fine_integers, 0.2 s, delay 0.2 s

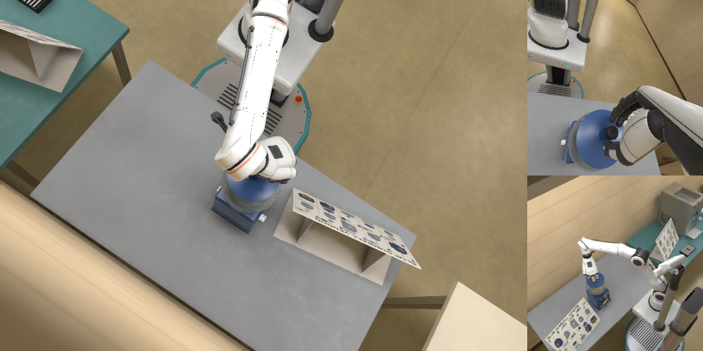R 532 249 1163, 14 -9 -99, -85 50 -17, 43, tips 21 34 176, 33 98 178, 9 98 178, -14 57 93, -30 55 84. Base. Camera 898 313 2263, -31 -3 -95, -52 84 14
53219,24861,116314,-15121,26541,-2256,4257,2124,3419,17640,3323,9767,17802,868,9844,17802,-1435,5731,9344,-3014,5538,8438,0,0,0

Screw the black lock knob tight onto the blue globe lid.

53333,24876,116255,-11887,28290,-2535,2224,2120,3786,17652,3332,8564,17819,869,8538,17820,-1441,5735,9351,-3021,5569,8440,13,12,0
